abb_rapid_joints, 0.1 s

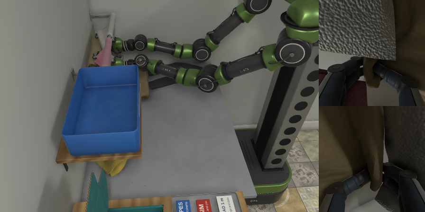R joints 5 34 70 6 -28 -10, 896 -282 271, 89 0 45, -45 7 89, 3, tips 0 -8 141, 12 12 146, -12 13 146. L joints -27 46 50 -52 -31 58, 882 -79 272, 89 0 45, 45 -7 -89, 2, tips 0 8 141, 12 -11 146, -12 -12 146. Torso joints 473. Base. Camera 591 1063 1001, -1 -73 -68, -100 4 -3
T_ROB_R: MoveAbsJ [5.4,34.3,70.3,5.8,-27.7,-9.8], vmax, fine, tool0;
T_ROB_R: g_MoveTo 3.1;
T_ROB_R: Set_thumb [0.0,-7.8,141.1];
T_ROB_R: Set_index [11.5,12.0,145.7];
T_ROB_R: Set_middle [-11.5,12.8,145.7];
T_ROB_L: MoveAbsJ [-27.4,45.6,50.3,-52.5,-31.1,58.0], vmax, fine, tool0;
T_ROB_L: g_MoveTo 2.3;
T_ROB_L: Set_thumb [0.0,8.1,141.2];
T_ROB_L: Set_index [11.5,-11.1,145.5];
T_ROB_L: Set_middle [-11.5,-11.6,145.8];
Set_torso [473.3];
Set_base [0.0,0.0,0.0];

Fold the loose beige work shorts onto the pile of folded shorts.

T_ROB_R: MoveAbsJ [5.4,34.9,70.0,5.9,-27.5,-9.8], vmax, fine, tool0;
T_ROB_R: g_MoveTo 0.0;
T_ROB_R: Set_thumb [0.0,6.2,133.8];
T_ROB_R: Set_index [11.5,-4.5,138.2];
T_ROB_R: Set_middle [-11.5,-3.2,138.5];
T_ROB_L: MoveAbsJ [-27.3,46.2,49.6,-53.2,-30.8,58.1], vmax, fine, tool0;
T_ROB_L: g_MoveTo 0.0;
T_ROB_L: Set_thumb [0.0,-6.5,134.0];
T_ROB_L: Set_index [11.5,4.9,138.2];
T_ROB_L: Set_middle [-11.5,4.1,138.8];
